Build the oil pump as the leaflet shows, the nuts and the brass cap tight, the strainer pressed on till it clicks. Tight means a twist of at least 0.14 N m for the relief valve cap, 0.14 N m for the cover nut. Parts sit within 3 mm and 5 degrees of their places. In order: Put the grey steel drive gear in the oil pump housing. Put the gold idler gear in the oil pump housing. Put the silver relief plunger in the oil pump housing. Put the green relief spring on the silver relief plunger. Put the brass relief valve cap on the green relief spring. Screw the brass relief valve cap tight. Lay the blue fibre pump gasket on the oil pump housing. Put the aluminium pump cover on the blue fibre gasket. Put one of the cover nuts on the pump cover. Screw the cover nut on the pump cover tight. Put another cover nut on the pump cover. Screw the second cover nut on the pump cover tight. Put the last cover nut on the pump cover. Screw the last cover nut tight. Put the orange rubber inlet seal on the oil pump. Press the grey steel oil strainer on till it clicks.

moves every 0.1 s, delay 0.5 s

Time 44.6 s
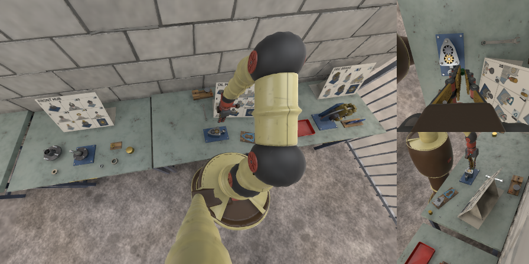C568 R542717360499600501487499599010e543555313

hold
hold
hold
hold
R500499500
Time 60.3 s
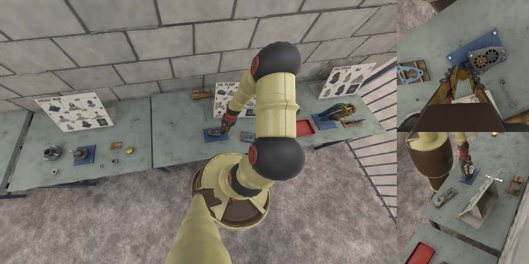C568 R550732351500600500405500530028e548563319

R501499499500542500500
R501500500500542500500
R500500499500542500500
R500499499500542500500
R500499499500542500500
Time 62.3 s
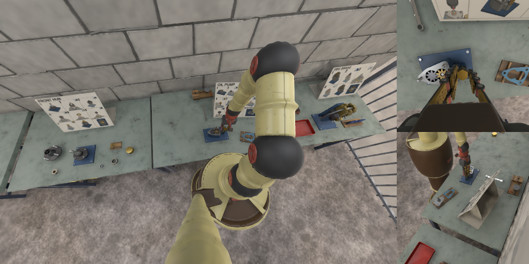C568 R551733351501600500600499495028e548564320

R499499499501542501500
R499499500500542501500
R499499500500542500500
R499499500501542500500
R499499500501542500500
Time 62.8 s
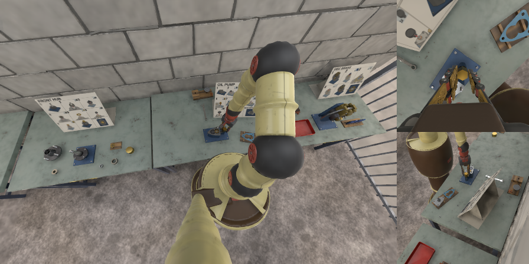C568 R551733351501600500566500425028e548564320

R499499500501543500500
R499498500501543500500
R499498500501542500500
R499499500501542500500
R499499500501542500500
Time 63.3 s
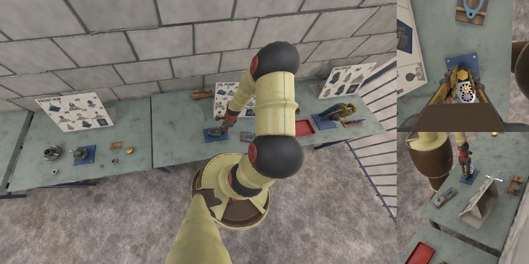C568 R550733351500600500493500400028e548564320

R500499500501542500500
R500498500501539500500
R500498500500523500500
R500498500500508500500
hold
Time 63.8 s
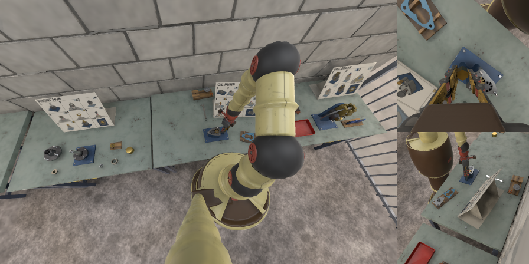C568 R550733351500600500424500435028e548564320

hold
R500498500501499500515
R500498500501498500512
hold
R500498500500495499500
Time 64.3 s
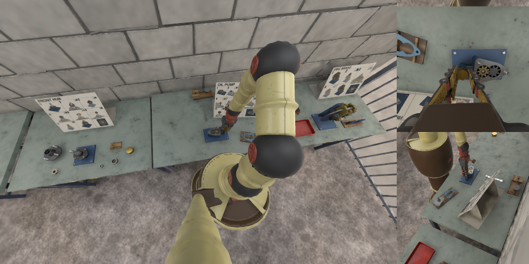C568 R550733351500600500402500482028e549564320

R500499498500477499500
R500499498500456500500
R501499498500446500500
R501499498500445500500
R501499499500445500500
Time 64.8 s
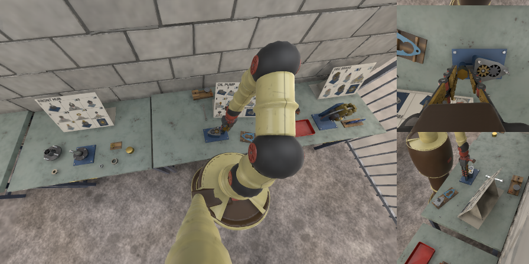C568 R550733351500600500402500481035e549564320

R501498499500445500500
R501498499500446500500
R501498499500446500500
R501499500500445500500
R501499500500445500500
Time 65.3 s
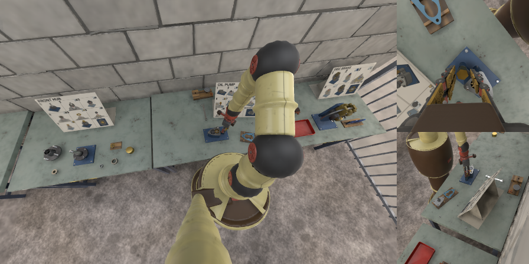C568 R550733351500600500450501413040e548564320

R500499500500445500500
R500498499500445500500
R501499499500445500500
R501499499500445500500
R500499499500445500500
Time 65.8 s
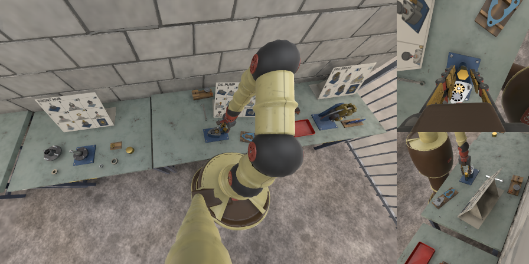C568 R551733351500600501549500413040e549564321

R500498499500445500500
R500498499500445500500
R501499499500446500500
R501499499500446500500
R500499499500445500500
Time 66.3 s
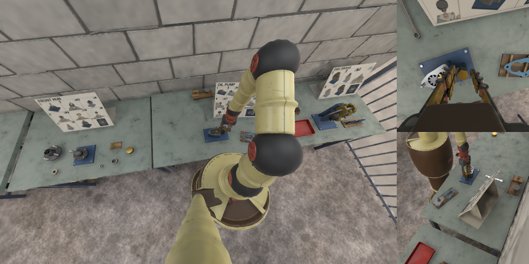C568 R551733351500600501600500497040e549564321

R500498500500445500500
R500498499500445500500
R500499499500445500500
R500499498501445500500
R500498499501445500500
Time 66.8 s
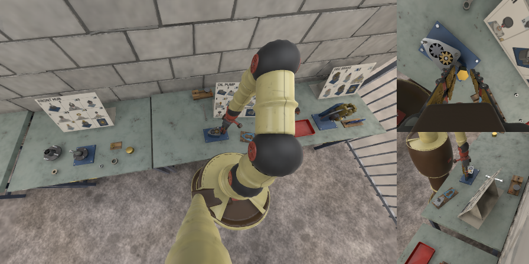C568 R551733351500600500554500584040e549564321

R500498499500445500479
R500499499500445500500
R501499499500449500500
R501499499500469500500
R500498499500489500500
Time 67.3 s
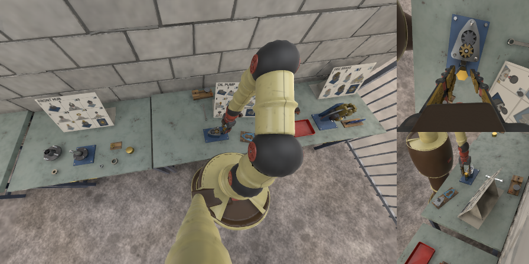C568 R550733351500600500455500589040e549564321

hold
hold
hold
hold
R500498499500524501500
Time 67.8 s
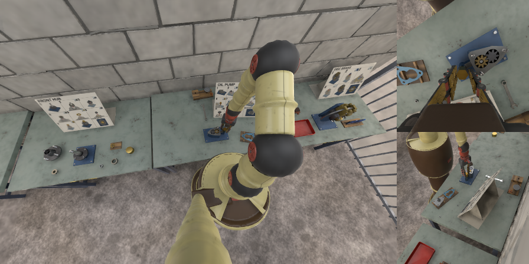C568 R550733351500600500405500530029e548564321

R500498499500547501500
R499498499500555500500
R499498499500555500500
R499498499501555500500
R499498499501556501500
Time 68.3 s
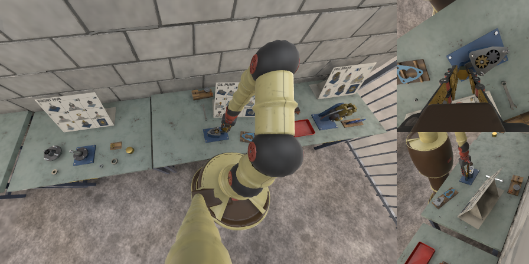C568 R550733351500600500406500533028e548564321

R499498499501556501500
R499498499501555501500
R499498499501555500500
R499498499501556500500
R499498499501556500500
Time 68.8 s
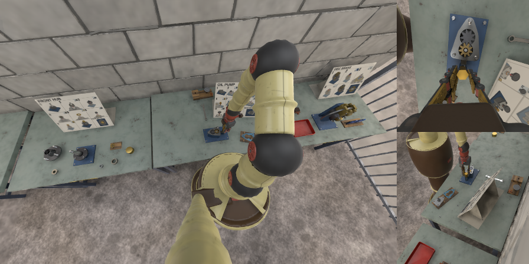C568 R550733351501600500479500598028e548564321

R499498499501556500500
R499498499501556500500
R499498499501555500500
R499498499501555499500
R499498499500556499500
